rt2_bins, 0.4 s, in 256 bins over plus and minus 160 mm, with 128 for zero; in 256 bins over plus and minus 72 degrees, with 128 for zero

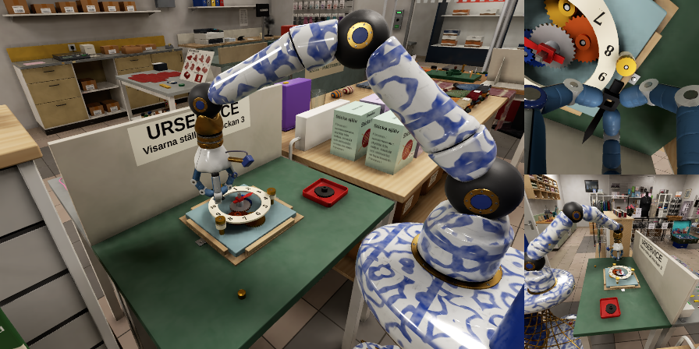R 552 233 127, 0 1 -100, -1 100 1, 17, tips 0 -18 132, 15 9 132, -12 7 132. Base. Camera 11 580 549, 63 -60 -49, -70 -72 -2

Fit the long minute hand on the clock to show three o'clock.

0 138 73 119 129 128 128 251 128 126 130 131 130 131 126 130 130 128 128 128
